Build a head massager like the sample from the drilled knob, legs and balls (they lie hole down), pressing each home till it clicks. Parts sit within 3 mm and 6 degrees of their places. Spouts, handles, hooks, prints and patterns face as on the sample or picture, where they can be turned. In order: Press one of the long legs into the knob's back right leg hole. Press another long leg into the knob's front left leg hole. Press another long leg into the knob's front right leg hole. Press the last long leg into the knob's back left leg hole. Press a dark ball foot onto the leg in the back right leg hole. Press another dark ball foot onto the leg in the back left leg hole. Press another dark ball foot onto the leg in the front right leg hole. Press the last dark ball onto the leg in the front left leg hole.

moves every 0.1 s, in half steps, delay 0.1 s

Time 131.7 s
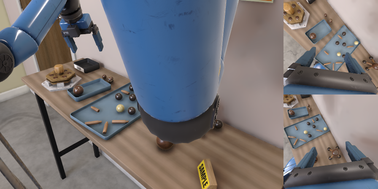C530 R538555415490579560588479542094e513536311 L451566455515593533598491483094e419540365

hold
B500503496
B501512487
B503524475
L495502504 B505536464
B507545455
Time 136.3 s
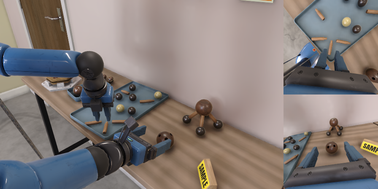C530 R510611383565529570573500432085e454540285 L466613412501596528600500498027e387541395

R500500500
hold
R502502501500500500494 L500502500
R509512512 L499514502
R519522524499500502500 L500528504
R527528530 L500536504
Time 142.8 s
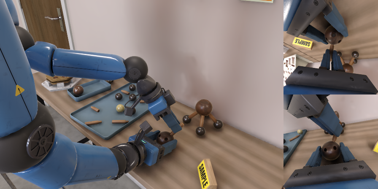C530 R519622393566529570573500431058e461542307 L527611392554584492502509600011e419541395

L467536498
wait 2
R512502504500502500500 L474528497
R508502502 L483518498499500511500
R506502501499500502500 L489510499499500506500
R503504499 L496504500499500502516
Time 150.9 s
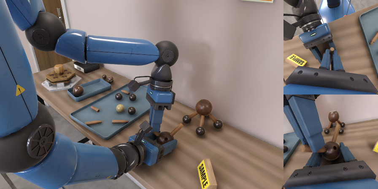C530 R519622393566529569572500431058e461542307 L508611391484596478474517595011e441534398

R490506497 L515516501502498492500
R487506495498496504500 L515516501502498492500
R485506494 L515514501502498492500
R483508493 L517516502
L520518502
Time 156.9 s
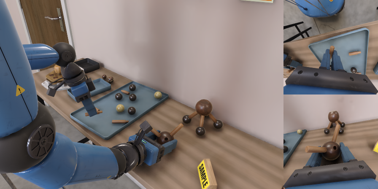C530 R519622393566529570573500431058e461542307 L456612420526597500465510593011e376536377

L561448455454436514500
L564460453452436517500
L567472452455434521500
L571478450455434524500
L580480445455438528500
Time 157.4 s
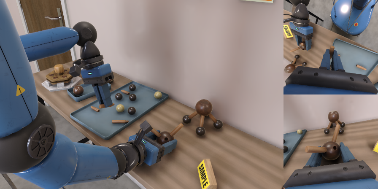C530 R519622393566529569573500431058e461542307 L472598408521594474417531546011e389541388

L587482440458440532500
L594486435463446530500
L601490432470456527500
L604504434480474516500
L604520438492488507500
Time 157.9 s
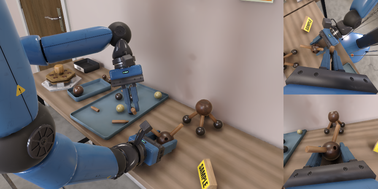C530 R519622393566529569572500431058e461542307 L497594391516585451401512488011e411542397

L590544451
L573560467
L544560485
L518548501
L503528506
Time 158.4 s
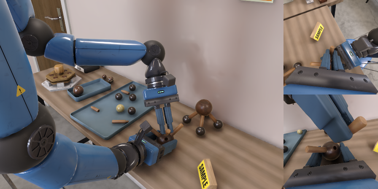C530 R519622393566529570573500431058e461542307 L518606380515584448402507483011e432537399

hold
hold
L500502500
hold
hold
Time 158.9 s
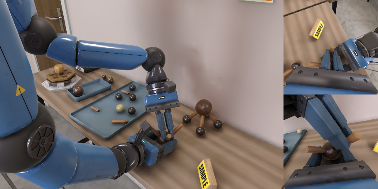C530 R519622393566529569573500431058e461542307 L518610380516584448402508483011e433537400

L501502503498500499500
L502506505
L502506505
L500506504501502498500
L499508506
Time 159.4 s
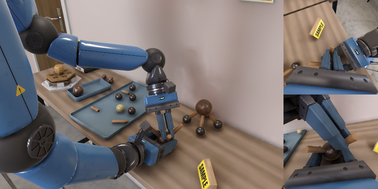C530 R519622393566529569573500431058e461542307 L519611381517584448402509483011e434537400

L500510509500500500500
R499504497 L499512511
R500504496 L499518515
R500506491 L498522517506498501500
R499508486497502501500 L496524516508498502500
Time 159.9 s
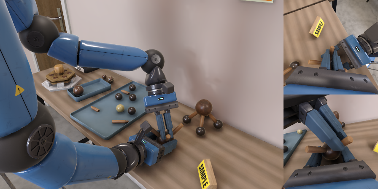C530 R519622393566529570573500431058e462542307 L518612383517583447402509483011e435536401

R499508481496504503500 L493522517510498503500
R498510478 L492524519
L491526520510498503500
R499510477 L492530523
hold
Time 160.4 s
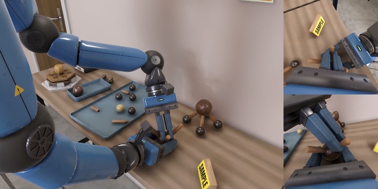C530 R519622393566529570573500431058e462542307 L518613383517584448402509483011e435536401

hold
hold
R499508481 L494520515509500505500
R499508488497502501500 L497514510505500503500
R499506493 L499508506504500502500
R499504497500500500500 L501504503502500501511
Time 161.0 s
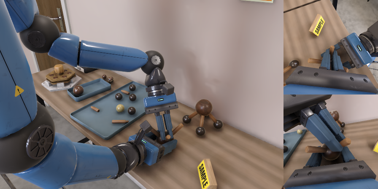C530 R519622393566529569573500431058e461542307 L518613384517583447402509483011e435536401

L502502501
hold
L500502500
L499498502
L496484507
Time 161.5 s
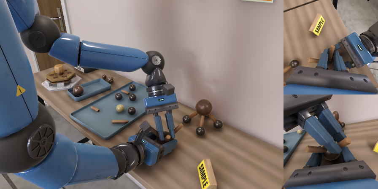C530 R519622393566529570573500431058e461542307 L518614384517584448402509483022e435536401

L492468519500498500504
L481452535503490504500
L468444546506480510500
L451454553508462518500
R501504498 L438468560511446522500
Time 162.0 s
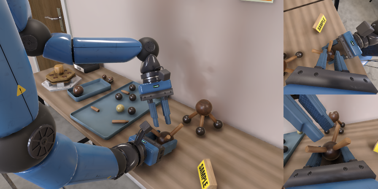C530 R519622393566529570573500431058e461542307 L514604391518585451403506475026e427539401

L432488559511440522500
L429504555511436522500
L432512554511434517500
L432516554511434513500
L432520554510434510500
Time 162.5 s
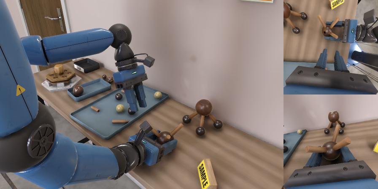C530 R519622393566529570573500431058e461542307 L495600407523593472432495426026e407542396

L432526554510434507500
L436534552509436505500
L444540545506444501500
L463542530504462500500
L479538518504478502500
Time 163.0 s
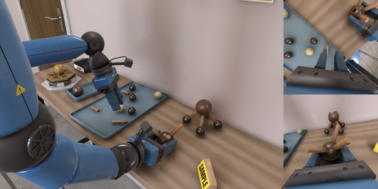C530 R519622393566529570573500431058e461542307 L477608421528596495487498401026e390541389

L492520507502490501500
L497506501
hold
hold
hold
L502514501
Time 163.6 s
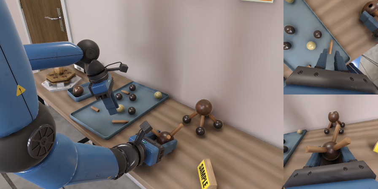C530 R519622393566529570573500431058e461542307 L474613423527596499497500400026e389541388

L504530500
L504538500
L504538500
L504532500
L503526499
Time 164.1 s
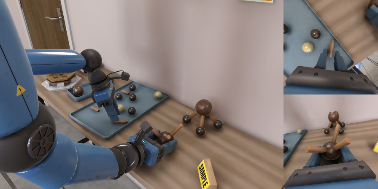C530 R519622393566529570573500431058e461542307 L475622423527596499497500400026e391541389

L503520499
L503514499
hold
L500502500
L500500500500500500474
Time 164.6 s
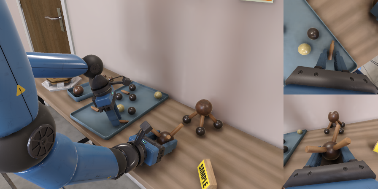C530 R519622393566529570573500431058e461542307 L476626423527596499497500400026e393541390

hold
hold
hold
hold
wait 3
L500480500
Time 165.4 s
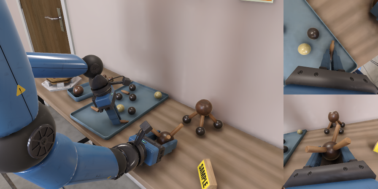C530 R519622393566529570573500431058e461542307 L476626423527596499497500400011e393541390

L505458498504504500500
L522444494514522503500
L539440487526538507500
L553454481533550511500
L560474478538558514500
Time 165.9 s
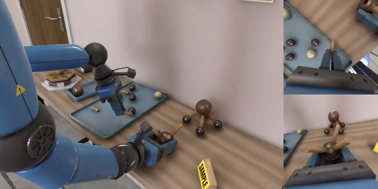C530 R519622393566529570573500431058e461542307 L481613421525597508476514404011e392541391

L563486477539562516500
L563486477537562520500
L563486477537560524500
L563486477536558526500
L563486477534558530500
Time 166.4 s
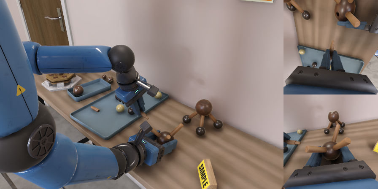C530 R519622393566529570573500431058e461542307 L499609415517594531424532444011e408542395

L560486478532558533500
L557490474530552532500
L554496472527546530500
L539504474519534524500
L524510477512520516500
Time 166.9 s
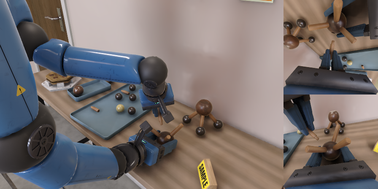C530 R519622393566529570573500431058e461542307 L515607408510586551401514496011e430538391

L510510485505510507500
hold
hold
hold
L500502500
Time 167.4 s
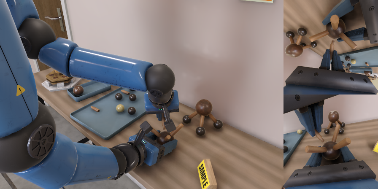C530 R519622393566529570573500431058e461542307 L517608405509584553400509503011e436536389

L500504496
L501506494
L501506494
L501508494
L501510494498498499500
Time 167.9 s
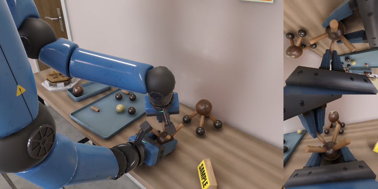C530 R519622393566529570573500431058e461542307 L517609404509584553400509503011e437535388

R500504500 L500510491
R499502502 L499514488
R501502507499498502500 L499518486496502500500
R501500512500496500500 L499520486493502501500
R502498517 L496524482490502501500
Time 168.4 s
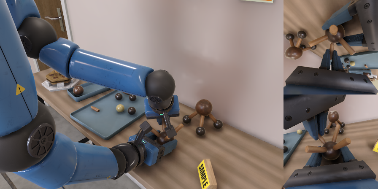C530 R519622393566529569572500431058e461542307 L517611403510584554401510502011e438535387

R502498522502496501500 L495526479487502502500
L496524482
R502496522 L495526479
hold
L495526479
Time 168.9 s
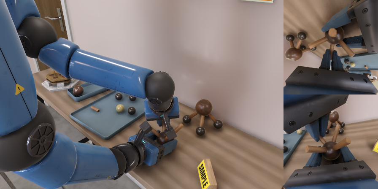C530 R519622393566529569572500431058e462542307 L517611402510584554401510502011e438535387

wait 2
R502498517 L496518486489502503500
R501500512500498500500 L498512492492500502500
R502502505499498502500 L500506496496500503500
R500504500 L501502498499500502516
R500504500499500502500 L500502500
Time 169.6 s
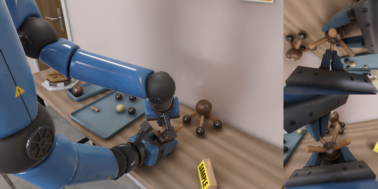C530 R519622393566529570573500432058e461542307 L517611402509584553400509502011e438535387

L500502500498500499500
hold
hold
hold
L502496501
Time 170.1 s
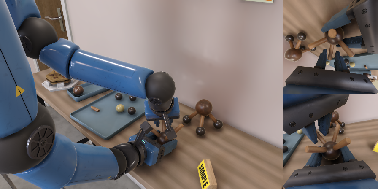C530 R519622393566529570573500431058e461542307 L517612402509584553400510502027e438535387

L499480502
L493462508497496496522
L483454536493482480500
L473458567487468466500
L464476592482458454500
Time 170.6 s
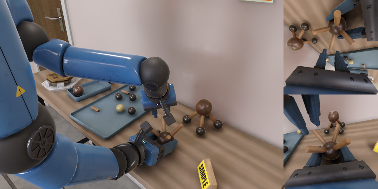C530 R519622393566529570573500431058e461542307 L515604405512585551401516496028e431537390

L461496606477450446500
L461510609472446446500
L464512608470446447500
L464514608467448448500
L462514607464448449500
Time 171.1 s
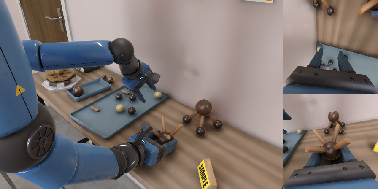C530 R519622393566529570573500431058e461542307 L504603436534585539438552441049e408542396

L462514607460448451500
L462514607458450452500
L461512609456450456500
L462512607453452456500
L465516602453456461500
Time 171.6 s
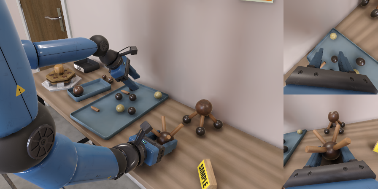C530 R519622393566529570573500431058e461542307 L493607465556578527498534406049e403542395

L468518592456460467500
L477518567468472476500
L484518542479482484500
L494512519
L500504504498498499500
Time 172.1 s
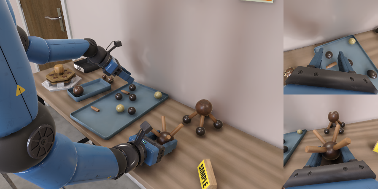C530 R519622393566529570573500431058e461542307 L486611484568570521529500404049e410541406

hold
L500500500
L500502500
L504516500
L510528503499500502500
L512536504
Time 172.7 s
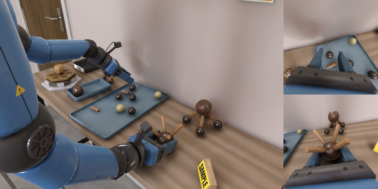C530 R519622393566529570573500431058e461542307 L486613484568570521529500404049e410541408

L512538504
L510534503
L508528502
L504520500
L504512500
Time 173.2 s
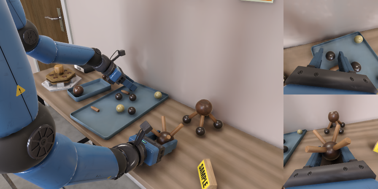C530 R519622393566529570573500431058e461542307 L489622485568571520529500404049e415539414

L503506499
L500502500
hold
L500500500500500500460
L500500500500500500460
L500500500500500500460
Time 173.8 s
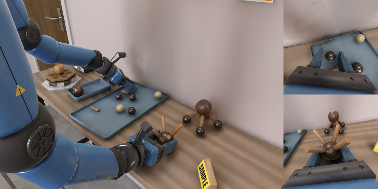C530 R519622393566529570573500431058e461542307 L490624485568571521529500404049e416539416

hold
L500500500500500500463
hold
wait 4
L503480499
L506460494501502503500
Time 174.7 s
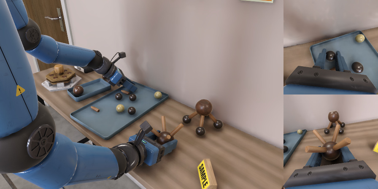C530 R519622393566529570573500431058e461542307 L490624485568571521529500404032e416539416

L518450467500506509500
L533446438497508514500
L546456416496512520500
L552472403494516524500
L555484398491516525500
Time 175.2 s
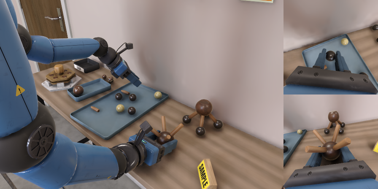C530 R519622393566529570573500431058e461542307 L496612473560578516523502403032e412541406

L556490396491518525500
L556490396491518525500
L556490396489518524500
L555490394490520522500
L555490394489520521500
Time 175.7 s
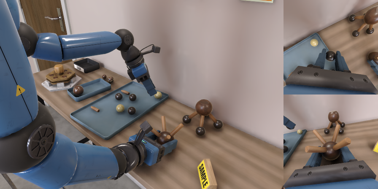C530 R519622393566529570573500431058e461542307 L512608444541591501507498400032e419540404

L554490395488520523500
L554488395488520523500
L555488394486520522500
L554488395485520519500
L550492400485518519500
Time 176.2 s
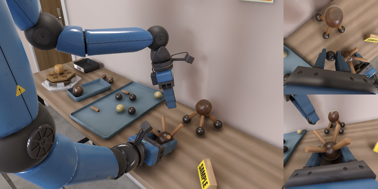C530 R519622393566529570573500431058e461542307 L527605415520597485490487401032e439534404

L540496410486516517500
L521502432489512512500
L506510455492508507500
L502508480496504503500
L499502497
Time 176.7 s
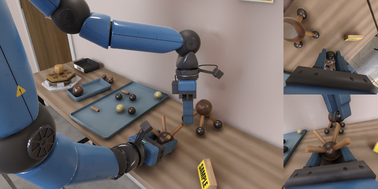C530 R519622393566529570573500431058e461542307 L535605394504596474480475405032e458524401

hold
hold
L499502502
L497504501
L496506500501500498500
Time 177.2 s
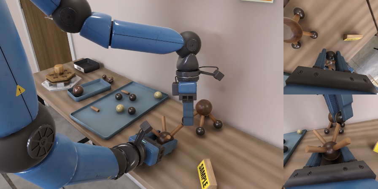C530 R519622393566529570573500431058e461542307 L535606392503596473479474406032e458523401

L494506499
L493508501
L493508501
L491510500
R503504499 L491512500499500502500
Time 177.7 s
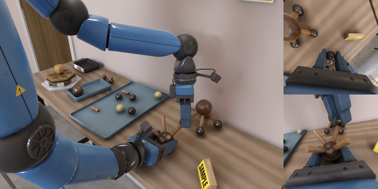C530 R519622393566529570573500431058e461542307 L533608392504596473479475406032e456525400

R504502500 L488514501
R506502501500502500500 L485518499500500504500
R512502504500504500500 L476526498501502507500
R516500504500504500500 L470534497501502510500
R518500505 L463542496
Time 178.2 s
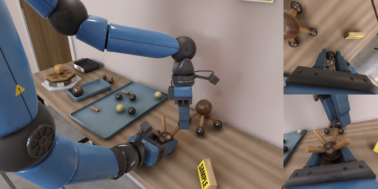C530 R519622393566529570573500431058e462542307 L532609392504596473479474406032e456525401

R518500505501504498500 L457546495501502512500
L456548497
hold
hold
hold
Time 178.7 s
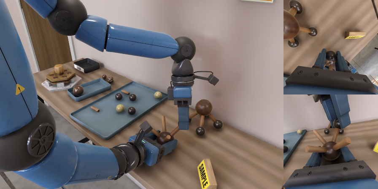C530 R519622393566528570573500431058e462542308 L532609392503596473478474406033e456525401

R514500503500502500500 L471530498501500507500
R508502502 L482518499500500504500
R504502500499502502500 L491510500500500504500
R500504500499500502500 L497504501501500503517
L497502501500500500500
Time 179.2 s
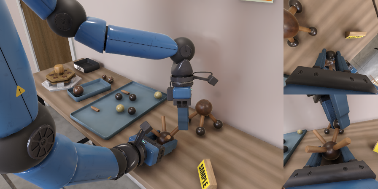C530 R519622393566529570573500431058e461542307 L532610392504596473479474406032e455526400

hold
hold
hold
hold
L502496501
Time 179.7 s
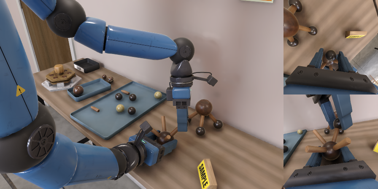C530 R519622393566528570573500431058e461542307 L531610392504596473479474406049e454526400

L502480505
L498464517501498498500
L480456541505494496500
L459460567508488493500
L441478584511482488500
